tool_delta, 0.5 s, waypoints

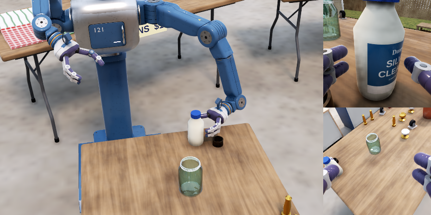R -289 740 1368, 71 51 -49, -62 11 -78, 97, tips 0 -59 146, 12 55 147, -12 55 147. L 109 1087 1478, -72 7 -69, -69 0 73, 73, tips 0 45 145, 12 -46 146, -12 -46 146. Camera 1149, -2 55 83, 100 4 0

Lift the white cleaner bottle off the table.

R471531504489493532470t500515500i500484500m500484500 L498500569500500500476t500498500i500523500m500523500
